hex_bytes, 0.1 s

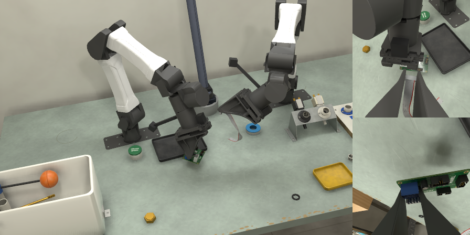R -31 906 983, 33 88 -35, 28 27 92, 20. L 75 763 1019, -77 63 -3, 29 39 88, 16. Camera 984, -5 61 79, 100 8 0

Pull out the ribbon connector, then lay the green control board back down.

7EC7DF85083F7F38EFDD784982D82D7AB7FD7DDEC9
